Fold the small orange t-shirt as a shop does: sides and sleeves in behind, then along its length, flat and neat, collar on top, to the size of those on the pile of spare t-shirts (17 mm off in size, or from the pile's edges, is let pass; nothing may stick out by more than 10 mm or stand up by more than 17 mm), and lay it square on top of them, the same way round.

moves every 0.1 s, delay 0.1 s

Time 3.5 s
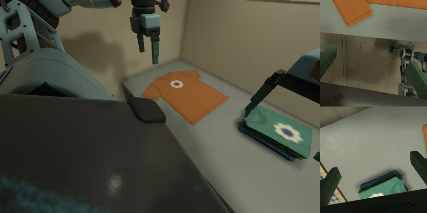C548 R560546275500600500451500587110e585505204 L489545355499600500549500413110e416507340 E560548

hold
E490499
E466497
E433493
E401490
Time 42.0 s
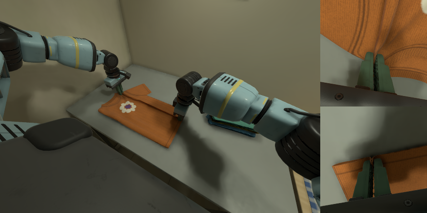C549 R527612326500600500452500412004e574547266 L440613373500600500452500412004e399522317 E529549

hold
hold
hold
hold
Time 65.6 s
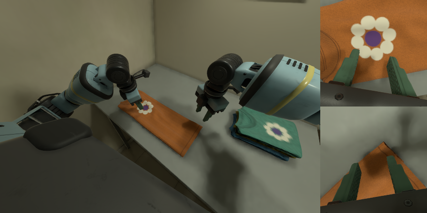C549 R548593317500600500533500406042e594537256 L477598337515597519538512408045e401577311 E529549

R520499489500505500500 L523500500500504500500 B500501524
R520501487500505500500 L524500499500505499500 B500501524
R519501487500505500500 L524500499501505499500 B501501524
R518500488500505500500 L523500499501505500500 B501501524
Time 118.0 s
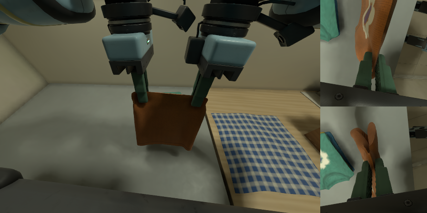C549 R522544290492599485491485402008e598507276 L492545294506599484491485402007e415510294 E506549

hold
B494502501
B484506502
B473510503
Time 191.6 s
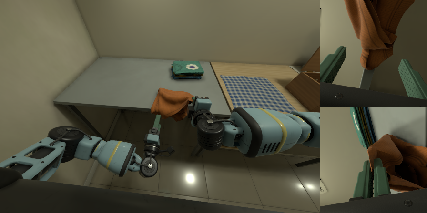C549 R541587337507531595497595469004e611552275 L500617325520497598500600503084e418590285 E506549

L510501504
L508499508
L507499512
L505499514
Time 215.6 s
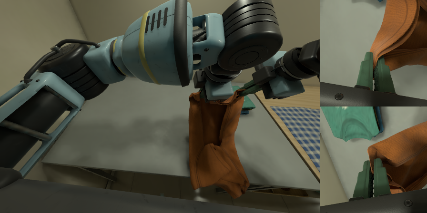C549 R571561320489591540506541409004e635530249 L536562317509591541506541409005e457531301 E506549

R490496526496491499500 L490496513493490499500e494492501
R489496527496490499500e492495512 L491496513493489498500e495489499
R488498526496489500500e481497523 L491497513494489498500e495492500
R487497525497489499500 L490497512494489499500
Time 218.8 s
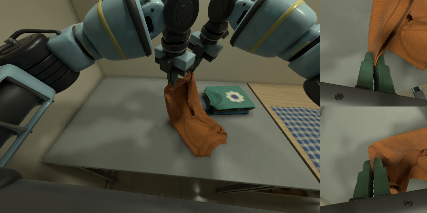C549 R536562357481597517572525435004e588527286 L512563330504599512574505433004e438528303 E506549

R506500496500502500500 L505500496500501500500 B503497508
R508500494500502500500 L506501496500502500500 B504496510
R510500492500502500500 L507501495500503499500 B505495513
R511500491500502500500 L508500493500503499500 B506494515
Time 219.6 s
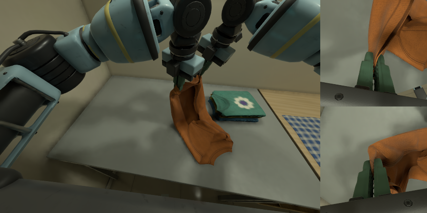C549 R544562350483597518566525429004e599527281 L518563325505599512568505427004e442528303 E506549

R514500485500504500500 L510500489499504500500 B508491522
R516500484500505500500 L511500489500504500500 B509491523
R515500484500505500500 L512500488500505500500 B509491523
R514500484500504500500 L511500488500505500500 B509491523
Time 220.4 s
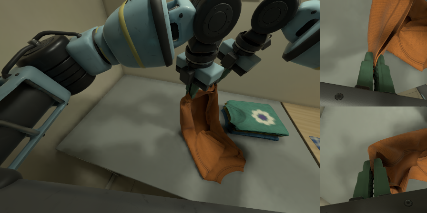C549 R557562336485597520556525421004e615526270 L527563315507599511558505419004e449527302 E506549

R510498486500504500500 L508498490500504500500 B507492519
R510502487499503500500 L507502491499503500500 B506493517
R508500489500503500500 L505500491500503500500 B506494515
R506499490500503500500 L504500492500503500500 B505495513
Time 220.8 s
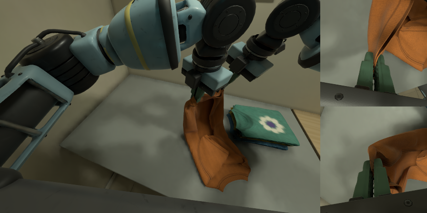C549 R561562330486597521551525418004e621527266 L530563311508599511553505415004e451527302 E506549

R505500492 L504500494500502500500 B504496511
R504500493500501500500 L503500495500501500500 B503497509
R503500495 L502500497500501500500 B502498506
L501500499
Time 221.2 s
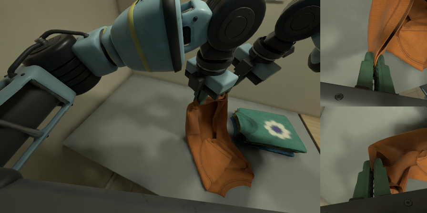C549 R563562327487597522549525417004e624528263 L532563308508599511550505414004e453527301 E506549

R500500499
hold
hold
hold
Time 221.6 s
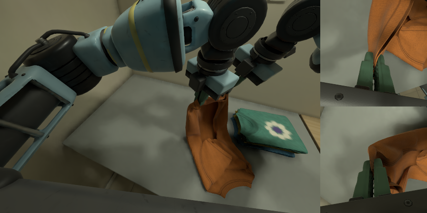C549 R563562327487597522549525417004e624528263 L532563308508599510550505413004e453527301 E506549

R498502503 L498502503
R496505506 L496505506
R494508509499500499500 L493508509
R492510512 L491510512
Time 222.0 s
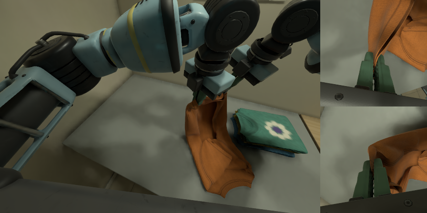C549 R562564328487597521549525416004e623528264 L531565310508599510550505414004e452528302 E506549

R490513515499500499500 L489512515
R489515517499501499500 L488514517499500499500
R488516517498501499500 L488516518
R489516517 L488516518499501500500
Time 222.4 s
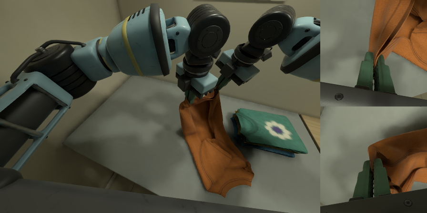C549 R558570335489598519548522415004e618530270 L526571316509599509550504413004e447532303 E506549

R489516516499501499500 L488516517499501500500
R490516516498501498500 L488516517499500499500
R490516516498501498500 L488516517499500499500
R489517516498501499500 L488517517499501499500
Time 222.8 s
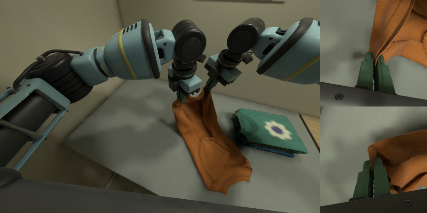C549 R553577342491598516548518414004e611533276 L520578324509599508549502413004e442537304 E506549

R490517515498501499500 L489517517498501499500
R490517515498501499500e480502512 L488517517498501499500
R490518515498502498500e479502511 L489517517498502498500
R490517515498502498500e478505511 L489518516497502498500
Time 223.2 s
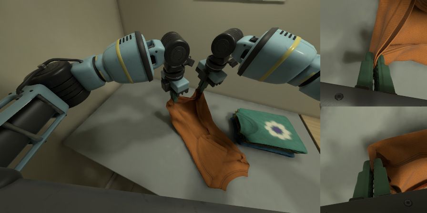C549 R549585349493599513546515413004e602535282 L515586331511599505547499412005e438542304 E506549

R491519514497502498500e477508511 L489519516497501499500
R491518514497501499500 L490519516497501498500
R491518514497501499500 L490518516496501498500
R491519513497501498500 L489518515496501498500
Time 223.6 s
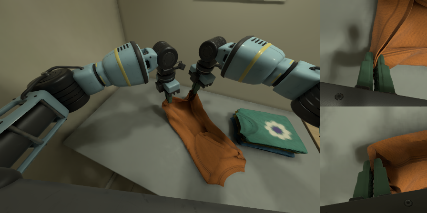C549 R545592355495600508544510411004e592538286 L511594338514599500545494411004e435547304 E506549

R492521513496501497500 L490520514496501498500
R493521513496502497500 L491520513496501498500
R493518511496501498500 L493518511496501498500
R494515509497501498500 L494516510496501498500
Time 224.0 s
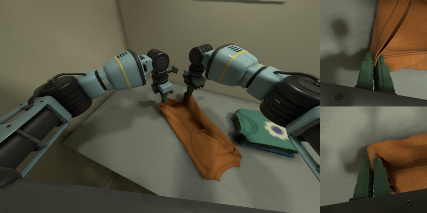C549 R541601361499600502543503410004e578543290 L506602344516598493543487411004e435552303 E506549

R496512506497501498500 L495512507497501498500
R497509504 L497508505498500499500
R498505502499500499500 L498504502
R500501501 Le499497501
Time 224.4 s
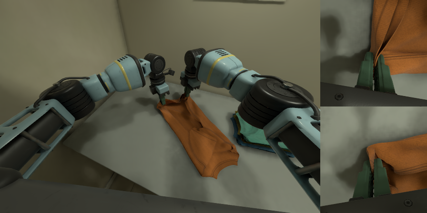C549 R540606363501600499542499409004e566546292 L505607347518598489542482411005e436555303 E506549

L500500500
hold
hold
hold
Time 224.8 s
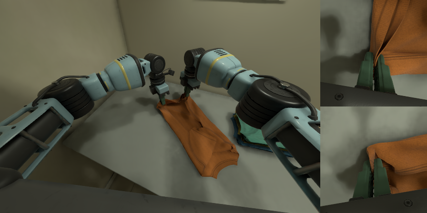C549 R539606363501600498542498409004e564546292 L504607347518598489542483411005e436553303 E506549

R500501499
hold
hold
hold
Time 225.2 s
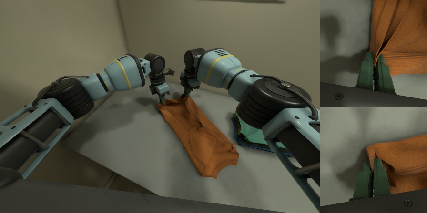C549 R539606363501600498542498409004e565546292 L504607347518598489542483411005e436553303 E506549

hold
R499502501501500501500 L499502502501501500500
R498504503502500501500 L498504504502501501500
R498505505502500501500 L498505505502500501500
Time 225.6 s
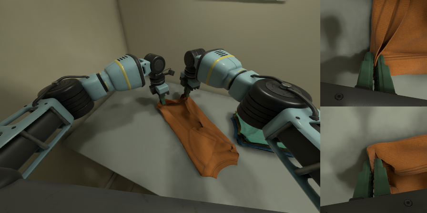C549 R539606363501600499542499409004e565546292 L504607347518598490541483410005e436554303 E506549

R497505505503500501500 L498505505502499501500
R498505505503500501500 L498506505503499501500
R499504504503500502500 L498505504503500501500
R498503502 L499504502
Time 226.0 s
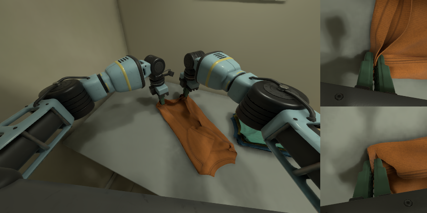C549 R539608365499600503542503409004e565547292 L503609349516598494542487410005e436554303 E506549

hold
R500501501
hold
hold
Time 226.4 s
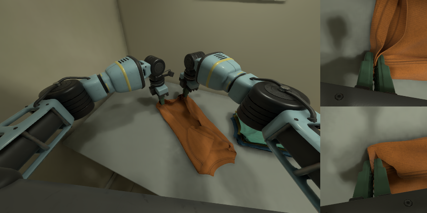C549 R538609366498600505542505409004e566548292 L503610350516599495542488410005e436554303 E506549

hold
R500501500500500500514 L499501501500500501513
hold
L500501500
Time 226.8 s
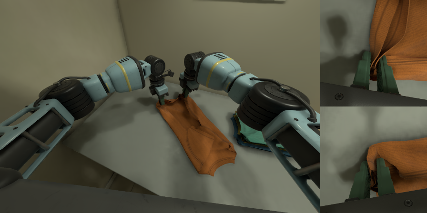C549 R538609366498600505542505409018e566548291 L503610350515599495542489410017e436554303 E506549

hold
R500499500500500500518 L500500500500500500518
L500500500
hold
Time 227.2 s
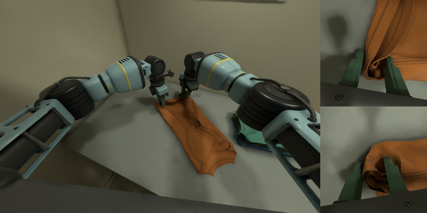C549 R538609366498600505542505409036e566548291 L503610350515599495542489410036e436554303 E506549

hold
hold
hold
hold
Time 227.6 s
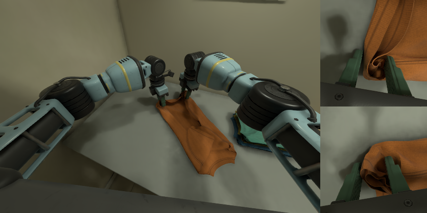C549 R538609366498600505542505409036e566548291 L503610350515599495542489410036e436554303 E506549

hold
R498498504502500501505 L498498504503500501506
R495496509505500502513 L496496509505500502514
R493493514507500503500 L494493514507500503500
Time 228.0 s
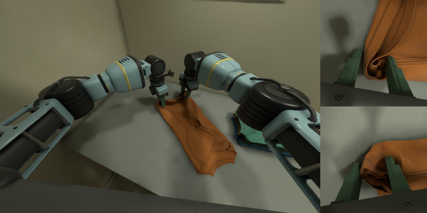C549 R537608367497600507542507409045e566548291 L502610351514599498542492410045e436554303 E506549

R493490517509500504500 L492489517509500504500
R493486516510500504500 L492486516509500504500
R493483515509500504500 L493484514509500504500
R494480514508500504500 L494481513509500504500
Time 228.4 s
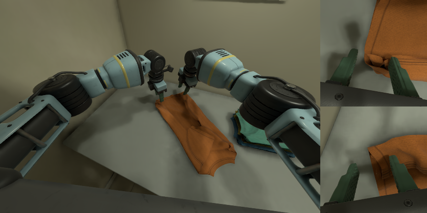C549 R534604374491598520541522411049e567546291 L499605358508599510542505409050e435550303 E506549

R495479511507500504500e508489500 L495479511508500503500
R497478507506500503500 L497478507506500502500
R498478503505500502500 L498478503504500502500
R500478500504500502500 L500477501503500502500e500484500
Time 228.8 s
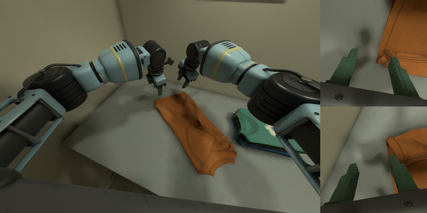C549 R532594378486595529540532414049e570542291 L497595362504598520541517410050e434545304 E506549

R501477499503500501497 L501477498503500502497
R502477497502500501497 L502476496
R502478495 L502479495501500501500
R503482495501500501500 L502482495
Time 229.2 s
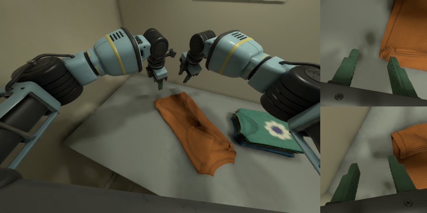C549 R533584377485593533539536415046e576538291 L498585361502597524541521411047e434539304 E506549

R502488495 L503487495501500500500
R501493497500500500500 L501494497
L500499499
hold
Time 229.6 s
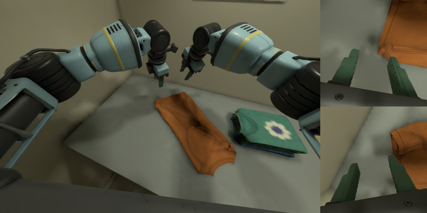C549 R533580376484593534539537416046e579535290 L498581360502597525541522411047e434537304 E506549

hold
hold
B498497501
B495490502
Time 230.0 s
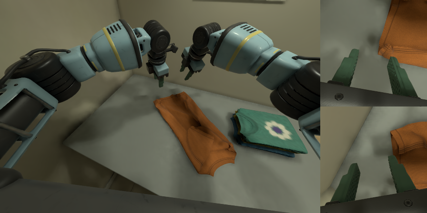C549 R533580375484593534539537416046e579535290 L498581359502597525541522411047e434537304 E506549

B491483504
B488477506
B485473507
B483469508
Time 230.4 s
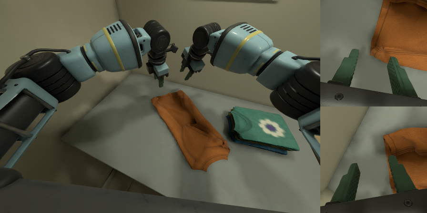C549 R533580375484593534539537416046e578535291 L498581359502597525541522411047e433537305 E506549

B482467508
B482466508
R501500500 B482467508
B484469508
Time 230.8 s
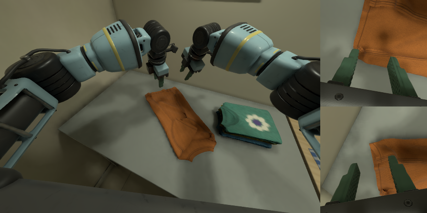C549 R533580376484593534539537416046e578535291 L498581360502597525541522411047e432537305 E506549

B486473507
B488478506
B491483504
B494490502
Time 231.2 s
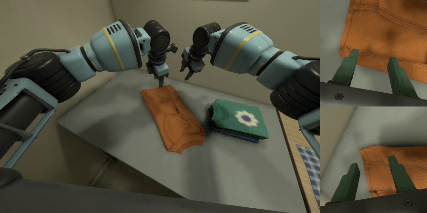C549 R533580376484593534539537416046e579535290 L498581360502597525541522411047e433537304 E506549

hold
hold
hold
hold
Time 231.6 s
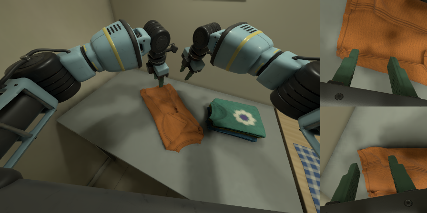C549 R534580376484593534539537416046e579535290 L498581359502597525541522411047e434537304 E506549

hold
hold
hold
hold
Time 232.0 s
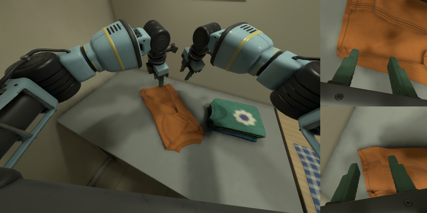C549 R534580375484593534539537416046e579535290 L498581359502597525541522411047e434537304 E506549

R499501496500502500500 L499501501500502500500
R497502492499505500500 L498502501500505501500
R495503487498508501500 L496503502500508501500
R494504483498510501500 L494504503500510502500
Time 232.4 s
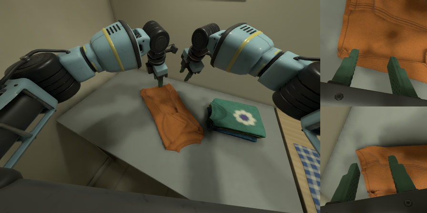C549 R533580373486593533534536413046e581535290 L498582360502597525536522409047e433537304 E506549

R493505478498512501500 L492505503499512502500
R491506475497514501500 L492506503499514502500
R490507473496516501500 L492506504500515503500
R490507472496516502497e505497499 L492506504500516503497
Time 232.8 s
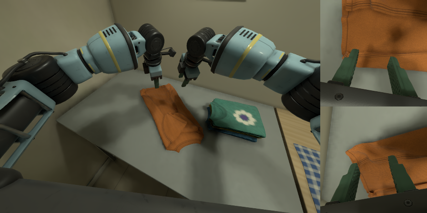C549 R529583363491594532516533407046e585535289 L495584361504597523517522404047e431538304 E506549

R491507472497516502500e506495498 L491507505499516503500
R490506472497517501500e504498498 L491507504499516503500
R490506472496517501500e500501500 L491507504499516503500
R490506472496516502500 L491506504500516502500
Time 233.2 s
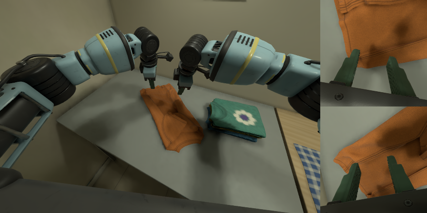C549 R526585352496595530495530405043e588534288 L491586363505598521495521402044e429540303 E506549

R490507472496516502500 L492506504500516502500
R490507472496517501500 L492507504499516503500
R490507472496516501500e497500501 L491506505499516503500
R490507472496516502500e497499501 L491507504500516503500e497500500
